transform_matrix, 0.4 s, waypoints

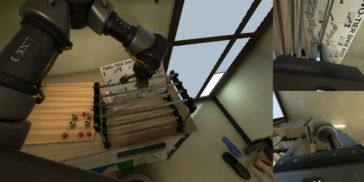R 382 -420 394, 0 0 -100, -84 -54 0, 110. L 571 107 259, 47 22 -85, 77 36 52, 11. Head 13 49. Camera 126 16 706, 64 14 -76, 22 -98 0
right matrix: 0.539 -0.843 0.001 0.382 -0.843 -0.539 0.001 -0.420 0.000 -0.002 -1.000 0.394; gripper: 0.110
left matrix: -0.426 0.771 0.474 0.571 0.905 0.363 0.223 0.107 0.000 0.524 -0.852 0.259; gripper: 0.011
head: 0.221 0.861

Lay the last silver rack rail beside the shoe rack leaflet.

right matrix: 0.539 -0.842 0.001 0.382 -0.842 -0.539 0.001 -0.420 0.000 -0.001 -1.000 0.394
left matrix: -0.426 0.771 0.473 0.570 0.905 0.362 0.224 0.108 0.002 0.524 -0.852 0.251; gripper: 0.000
